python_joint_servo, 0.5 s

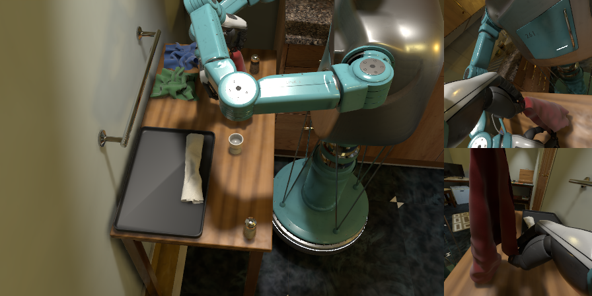R joints 79 14 -96 58 133 -64 -43, 449 9 127, -57 10 -82, 18 98 0, 9, tips 16 34 124, 21 59 125, 4 58 125. L joints 92 20 -71 88 117 -89 -59, 413 15 327, 0 0 -100, 64 77 -1, 0, tips 15 -44 123, 21 -56 125, 4 -54 124. Torso joints 304. Base. Camera 283 951 1107, 10 -58 -81, -98 -18 0
right.servo_j([1.387, 0.247, -1.679, 1.010, 2.327, -1.120, -0.745])
right.gripper.move(0.009)
right.move_thumb(0.016, 0.034, 0.124)
right.move_index(0.021, 0.059, 0.125)
right.move_middle(0.004, 0.058, 0.125)
left.servo_j([1.600, 0.353, -1.235, 1.536, 2.038, -1.547, -1.032])
left.gripper.move(0.000)
left.move_thumb(0.015, -0.044, 0.123)
left.move_index(0.021, -0.056, 0.125)
left.move_middle(0.004, -0.054, 0.124)
torso.move(0.304)
base.move(0.000, 0.000, 0.000)

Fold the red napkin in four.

right.gripper.move(0.000)
right.move_thumb(0.015, 0.042, 0.124)
right.move_index(0.021, 0.051, 0.125)
right.move_middle(0.004, 0.048, 0.125)
left.move_thumb(0.016, -0.051, 0.121)
left.move_index(0.021, -0.048, 0.122)
left.move_middle(0.004, -0.052, 0.123)
